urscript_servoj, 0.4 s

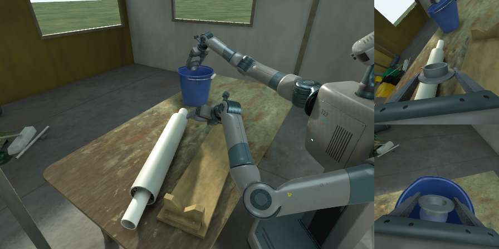R joints 83 79 -40 40 -136 82 18, 427 -1045 299, 24 -52 -82, -92 -38 -3, 107. L joints 68 -7 -64 98 -131 69 -9, 544 -343 236, 27 -77 -58, -91 1 -42, 107. Torso joints 561. Camera 759 517 767, -15 -83 -53, -98 18 -1
servoj([1.4469, 1.3852, -0.6902, 0.7063, -2.3815, 1.4236, 0.3208]) # right
rq_move(42) # right
servoj([1.1938, -0.1204, -1.1208, 1.7172, -2.2851, 1.2030, -0.1562]) # left
rq_move(41) # left
set_torso([0.561])

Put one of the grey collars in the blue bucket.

servoj([1.1424, 1.4247, -0.7079, 0.7066, -2.1554, 1.2384, 0.4156]) # right
rq_move(62) # right
servoj([1.1934, -0.1197, -1.1204, 1.7190, -2.2856, 1.2028, -0.1555]) # left
rq_move(61) # left
